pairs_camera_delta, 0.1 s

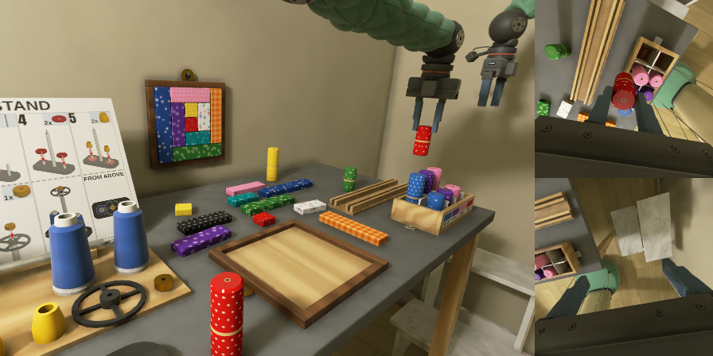R 669 -229 958, -5 96 29, 76 -15 63, 110. L 407 -132 818, -5 95 30, 78 22 -59, 34. Base. Camera 317, 5 -96 -29

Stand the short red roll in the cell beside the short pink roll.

R: position x=+0 y=+0 z=+0 rotation rx=+0.0 ry=+0.0 rz=+0.0 | L: position x=+53 y=+10 z=-13 rotation rx=+0.0 ry=+0.1 rz=-0.1 grip=-9 | base forward=+0 left=+0 turn_left=+0.0
